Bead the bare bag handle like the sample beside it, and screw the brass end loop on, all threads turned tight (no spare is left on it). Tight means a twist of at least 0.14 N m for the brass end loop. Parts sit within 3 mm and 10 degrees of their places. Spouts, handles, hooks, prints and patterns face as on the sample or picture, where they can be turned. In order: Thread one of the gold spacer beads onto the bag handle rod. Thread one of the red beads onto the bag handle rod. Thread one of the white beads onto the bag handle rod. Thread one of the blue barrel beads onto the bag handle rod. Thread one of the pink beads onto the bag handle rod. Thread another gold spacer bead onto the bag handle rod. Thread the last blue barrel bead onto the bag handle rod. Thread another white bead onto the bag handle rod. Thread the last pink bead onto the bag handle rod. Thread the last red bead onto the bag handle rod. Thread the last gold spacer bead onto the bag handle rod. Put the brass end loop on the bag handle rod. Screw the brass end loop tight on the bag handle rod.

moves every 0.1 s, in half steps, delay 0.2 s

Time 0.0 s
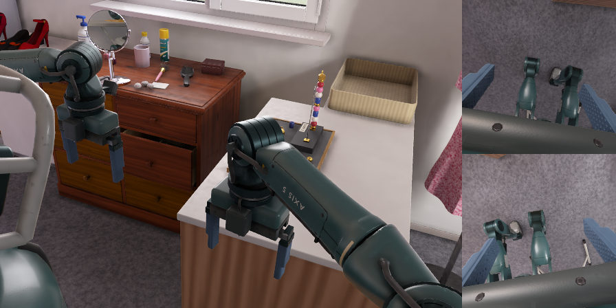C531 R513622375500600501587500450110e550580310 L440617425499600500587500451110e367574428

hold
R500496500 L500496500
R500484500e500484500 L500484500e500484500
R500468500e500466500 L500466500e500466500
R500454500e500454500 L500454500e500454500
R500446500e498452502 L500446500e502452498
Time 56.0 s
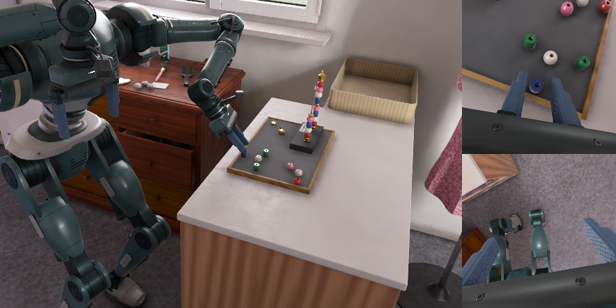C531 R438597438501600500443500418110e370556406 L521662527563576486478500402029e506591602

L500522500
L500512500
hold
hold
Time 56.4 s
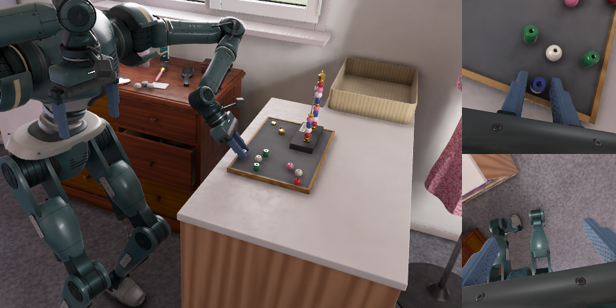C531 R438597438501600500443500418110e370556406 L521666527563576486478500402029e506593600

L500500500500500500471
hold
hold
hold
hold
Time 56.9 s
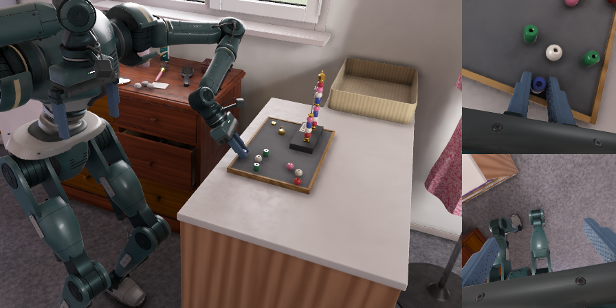C531 R438597438501600500443500418110e370556406 L521666527563576486478500402017e506593600

hold
L500482500
L502460502
L504438503500496500500
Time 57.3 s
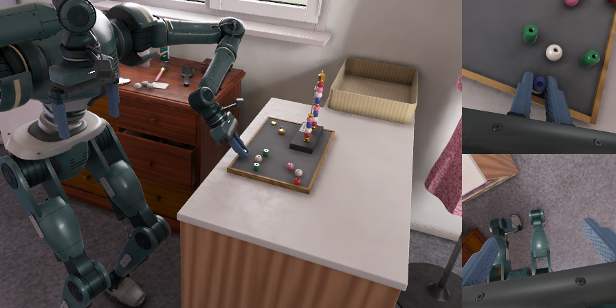C531 R438597438501600500443500418110e370556406 L521665527563576486478500402017e506592600

L509426506500490502500
L530418513500486500500
L553418523500484500500
L570422530500482500500
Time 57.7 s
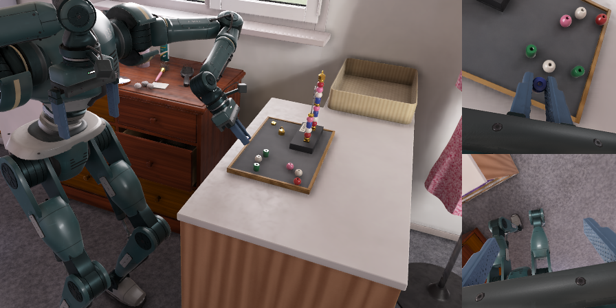C531 R438597438501600500443500418110e370556406 L523653528563577489482500402017e505589603

L578426531500482500500e484470524
L578428531500484500500
L578428531500484500500
L578428531500484500500
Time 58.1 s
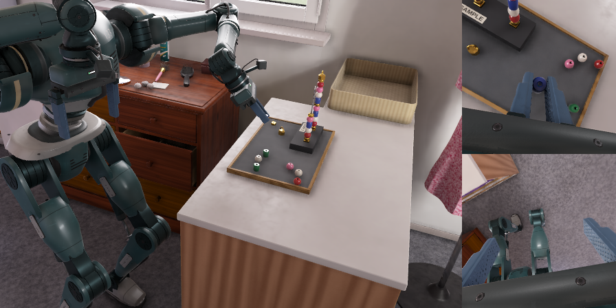C531 R438598438501600500443500418110e370557406 L540635534564577497496500400017e501581610

L578428531500484498500
L578430531500482498500
L578434531500482500500
L574448528500484500500
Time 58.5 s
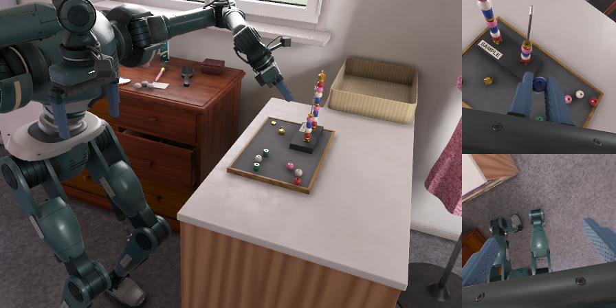C531 R438597438501600500443500418110e370556406 L557620541564577505508500400017e501578610

L569464527500488498500
L555484521500490498500
L540496515
L521502507500496500500
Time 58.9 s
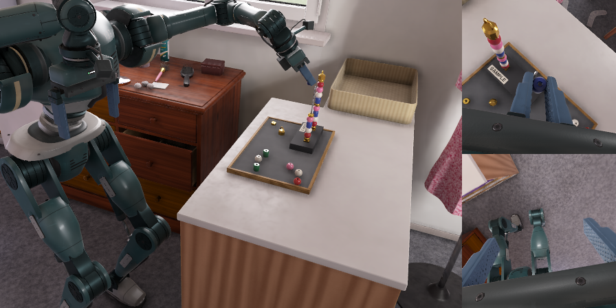C531 R438597438501600500443500418110e370556406 L571612547563577512518500402017e502576606

hold
hold
hold
Re498490498 L498506500e499492504
L498514500e499492504
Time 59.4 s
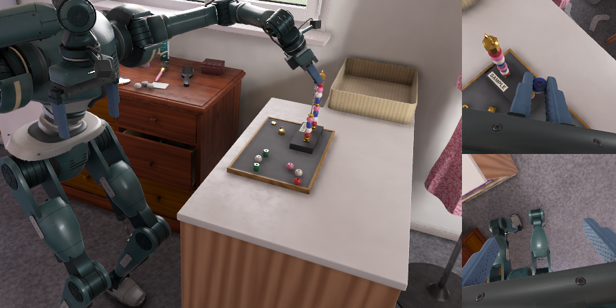C531 R438597438501600500443500418110e370556406 L574612547563577513520500402017e503576605

L500516500
L500518500
L500518500
L500526500
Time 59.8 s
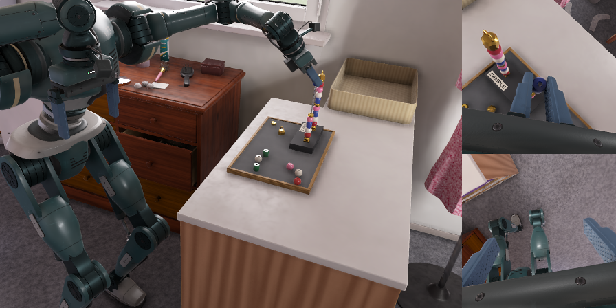C531 R438598438501600500443500418110e370555406 L574614547563577513520500402017e503575606

L500544500
L500564500
L500574500
L498572500
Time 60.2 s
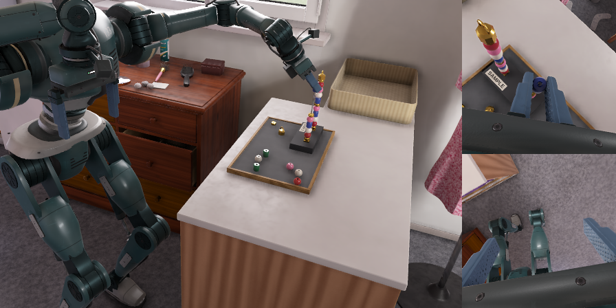C531 R438597438501600500443500418110e370555406 L574622547563577513520500402017e503578606

L498556500
L500538500500500500512
L500518500
hold
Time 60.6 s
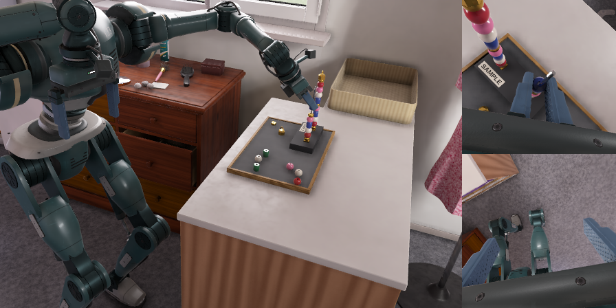C531 R438597438501600500443500418110e370555406 L573634548563577513520500402017e504581606

L500500500
hold
hold
L484496497
L467494493
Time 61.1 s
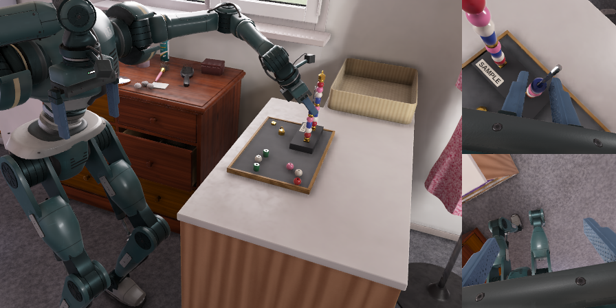C531 R438597438501600500443500418110e370555406 L573637548563577513520500402029e504582606

L448496484
L433504475500500500504
L429522464
L430540454e515502472
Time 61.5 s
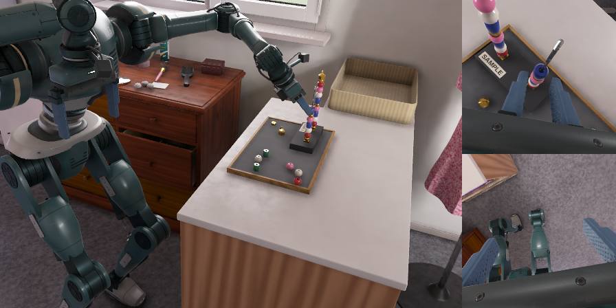C531 R438597438501600500443500418110e370555406 L567636546563577513520500402029e503582607

L431550448e521504459
L430550446e522508453
L429552448
L431552448
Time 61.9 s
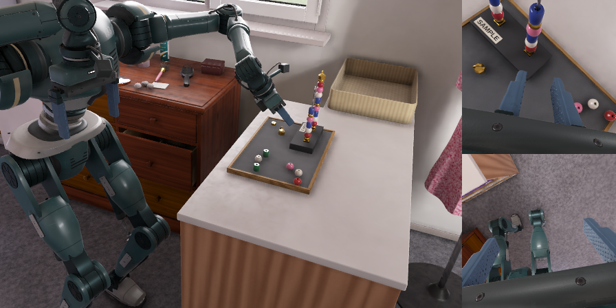C531 R438597438501600500443500418110e370555406 L550644536563577513520500402033e507583599

L437548451
L442542456
L457532467
L473522477
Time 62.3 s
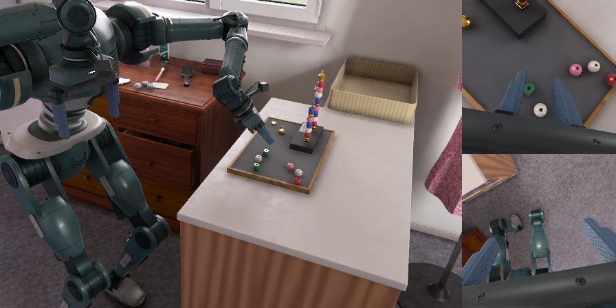C531 R438597438501600500443500418110e370555406 L536654525563577513520500402033e511587587

L487510490
hold
hold
L500500500
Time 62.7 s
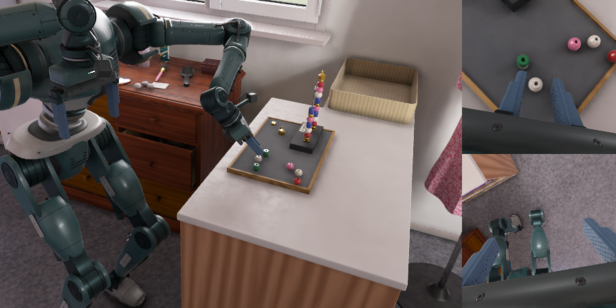C531 R438597438501600500443500418110e370555406 L531658521563577513520500402033e511589583

L500502500
L506510501
L510520502
L510528502
L508532501
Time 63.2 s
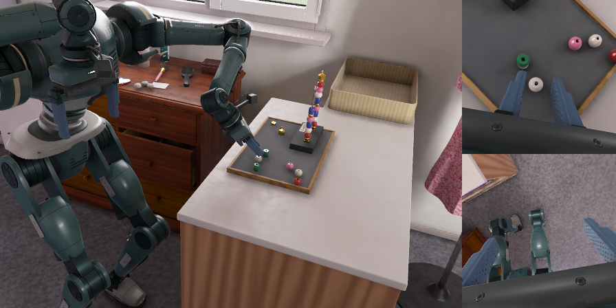C531 R438597438501600500443500418110e370555406 L532659522563577513520500402033e511589583

L504528501
L502522500
L500512500
hold
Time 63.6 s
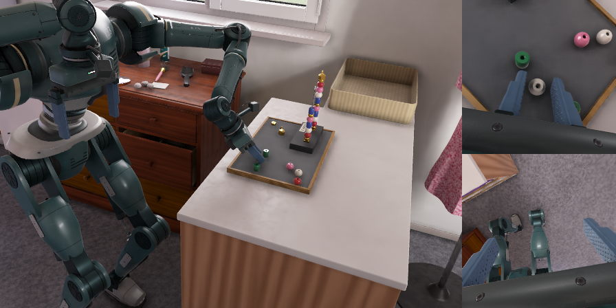C531 R438597438501600500443500418110e370555406 L533666522563577513520500402033e511593582

hold
L500500500500500500467
hold
hold
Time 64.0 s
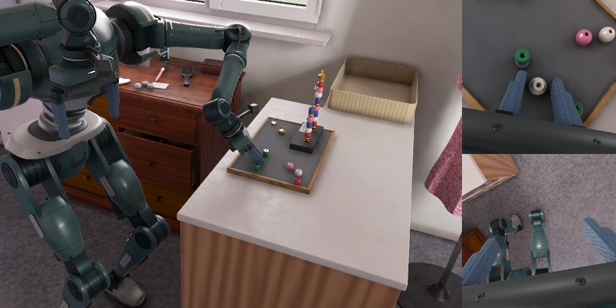C531 R438597438501600500443500418110e370555406 L533667522563577513520500402027e511593582

hold
hold
hold
L500484502
L500464502
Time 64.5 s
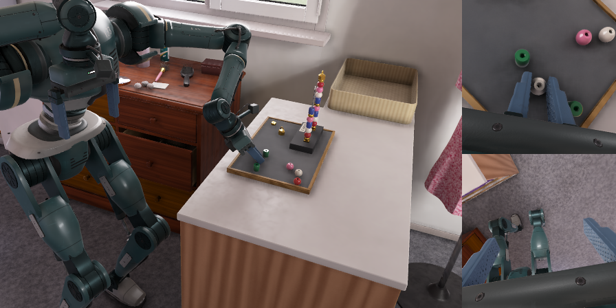C531 R438597438501600500443500418110e370555406 L533667522563577513520500402020e511593582

L500442502
L506426503
L522418514
L538418526
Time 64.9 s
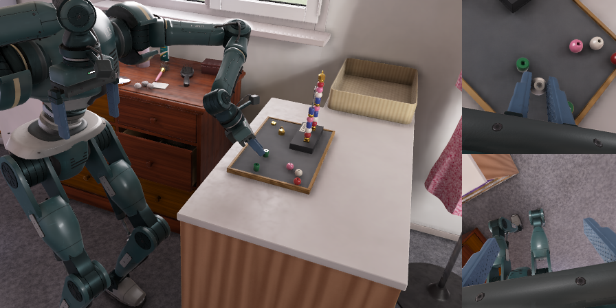C531 R438597438501600500443500418110e370555406 L533656522563577512520500402020e511588585

L553422535e484460548
L559424538
L561426538
L562426540
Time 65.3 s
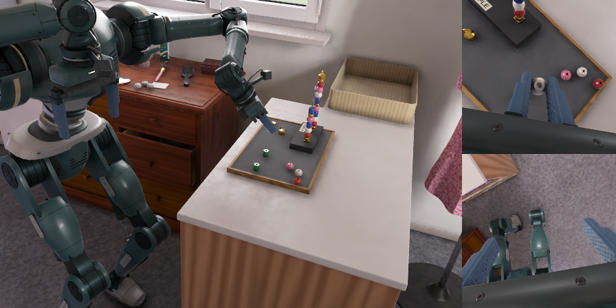C531 R438598438501600500443500418110e370556406 L543639528563577513520500402020e508580595

L562426540
L563426538
L563428538
L562434540
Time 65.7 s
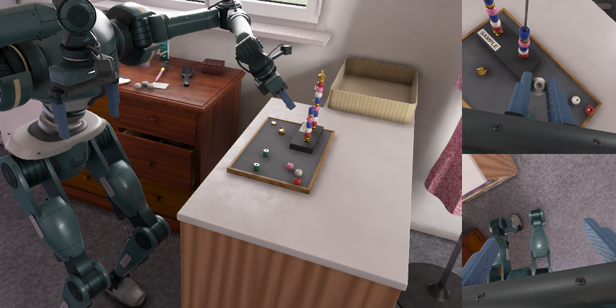C531 R438597438501600500443500418110e370556406 L555625536563577513520500402020e505578601

L560448540
L555466535
L544484527
L533496522
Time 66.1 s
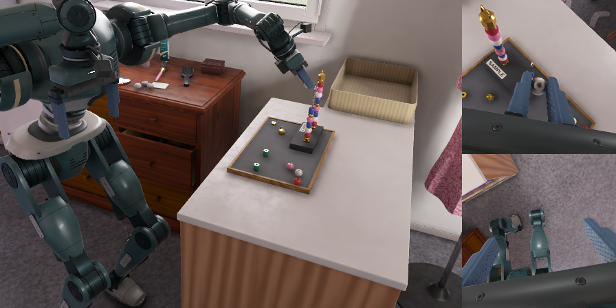C531 R438597438501600500443500418110e370556406 L568613544562577513520500402020e503575605

L518502513
hold
L500500500
hold
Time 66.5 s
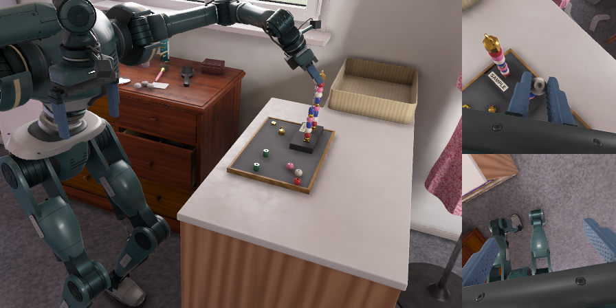C531 R438597438501600500443500418110e370556406 L574612548563577513520500402020e503576606

hold
L500506498
L498514498
L498518498
L500518500
L500524500e500498502
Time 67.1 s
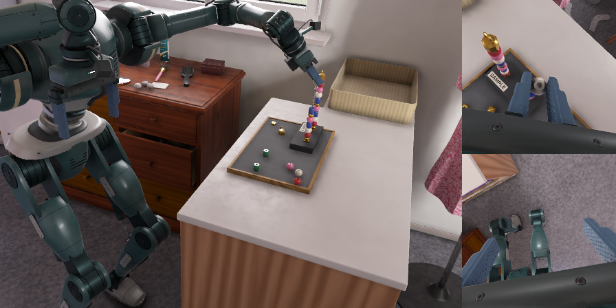C531 R438597438501600500443500418110e370556406 L574614547563577513520500402020e503576606

L500536500
L500556500
L500570500
L500562500
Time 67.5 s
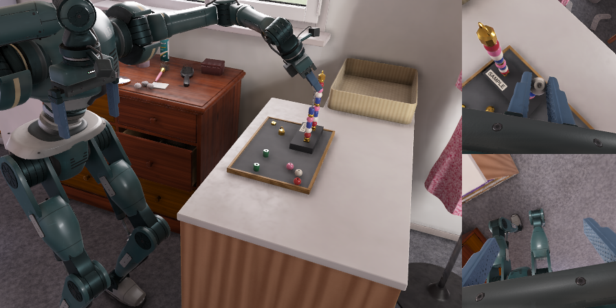C531 R438597438501600500443500418110e370555406 L574620547563577513520500402020e503577606

L498542500500500500513
L498520500
hold
hold
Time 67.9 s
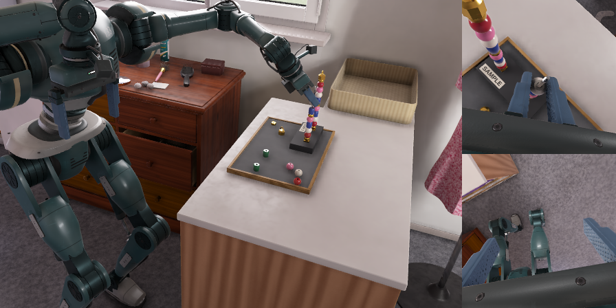C531 R438597438501600500443500418110e370555406 L573631547563577513520500402024e503580606

hold
hold
L484496497
L469494493
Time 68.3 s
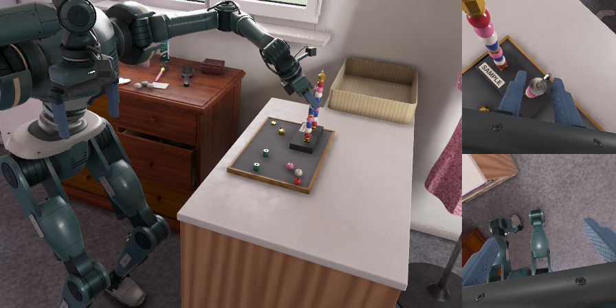C531 R438597438501600500443500418110e370555406 L574631547563577513520500402033e503580606

L454496484500502500500
L451504476500506500500
L459522463500514500500
L472540449500522500500
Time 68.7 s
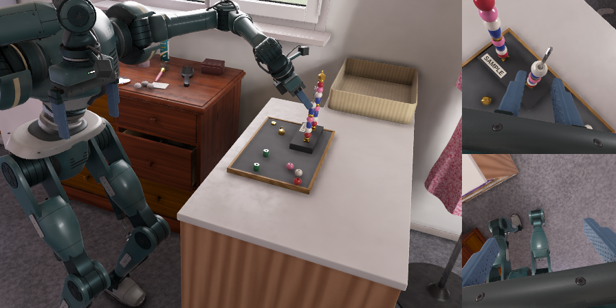C531 R438597438501600500443500418110e370555406 L565631544563577512518500402033e503580607

L478556436500530500500
L479564428500534500500
L480568424500536500500
L480566424500536500500e516510464
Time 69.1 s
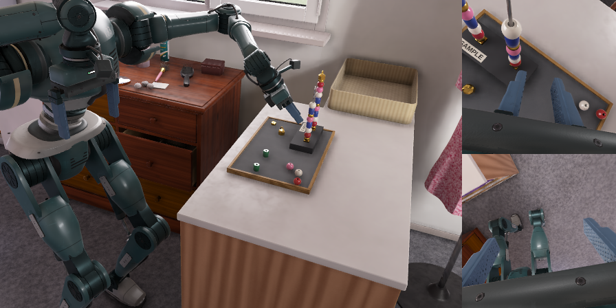C531 R438597438501600500443500418110e370555406 L560640534564577501501500400033e504582605

L479562430500532500500e516512462
L482554436500528500500
L486542451500522500500
L491528470500516500500
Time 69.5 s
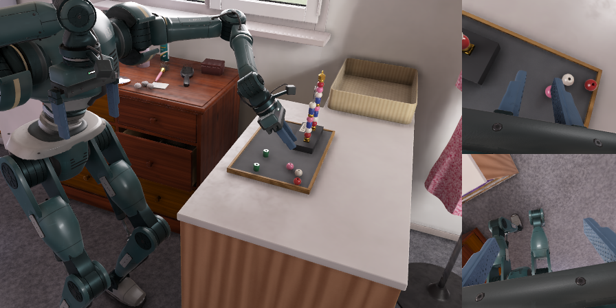C531 R438597438501600500443500418110e370555406 L556653518563577486477500403033e508585597

L496512485
hold
L500500500
hold
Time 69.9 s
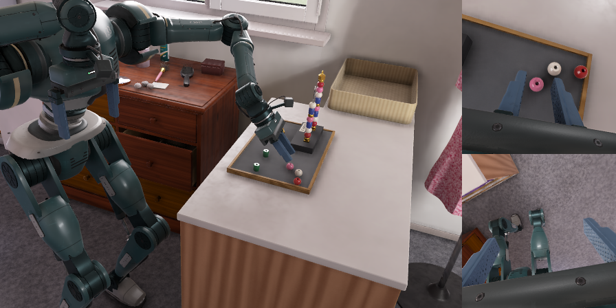C531 R438597438501600500443500418110e370555406 L554658513561577480468500405033e509588593

L500500500
L504510499
L509520497
L509528495
L507532497
L504528499
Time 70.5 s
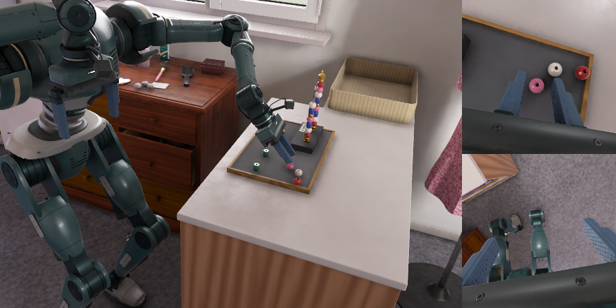C531 R438597438501600500443500418110e370555406 L555661512561577480468500405033e510590591

L500522500
L500512500
hold
hold
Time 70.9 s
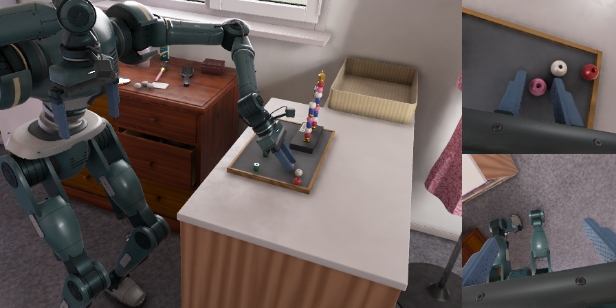C531 R438597438501600500443500418110e370555406 L556667512561577480468500405033e510592590

L498500500500500500467
hold
L500500500
hold
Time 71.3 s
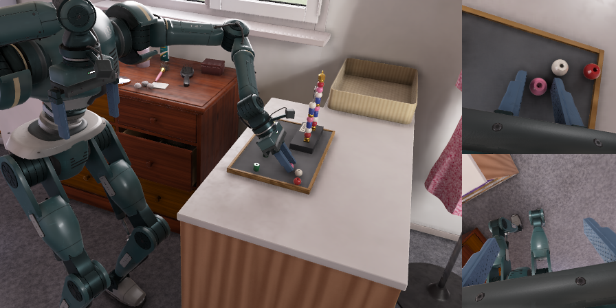C531 R438597438501600500443500418110e370555406 L556667512561577480468500405029e510592590

hold
hold
L500482500
L500462500
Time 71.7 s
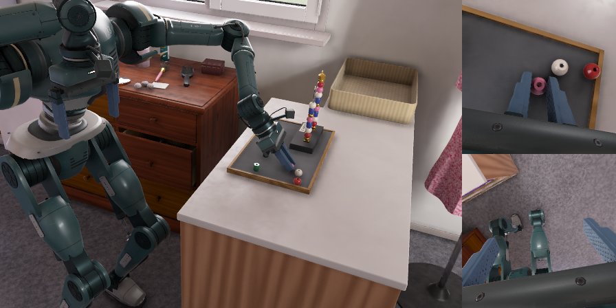C531 R438597438501600500443500418110e370555406 L556667512561577480468500405020e510592590

L501436504500494500500
L504420511500486500500
L512410526500480500500
L522408542500476500500e490458527
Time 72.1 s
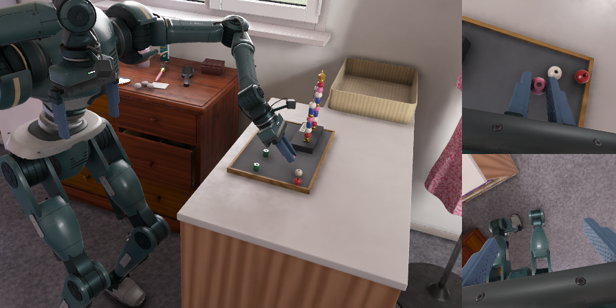C531 R438597438501600500443500418110e370555406 L556657513562577481471500404020e509589591

L528410555500476500500
L529412557500476500500
L529414559500476500500
L531414560500476500500
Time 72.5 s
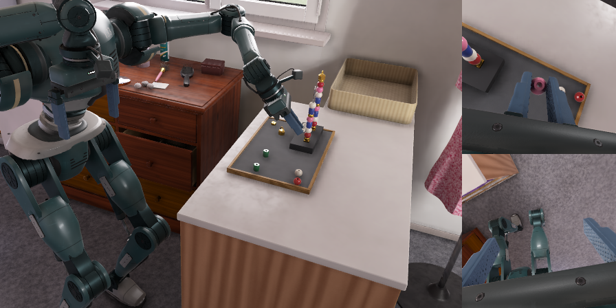C531 R438597438501600500443500418110e370555406 L561636523564577493489500401020e507580598

L531414560500476500500
L531420562500474500500
L531436562500476500500
L531454560500480500500
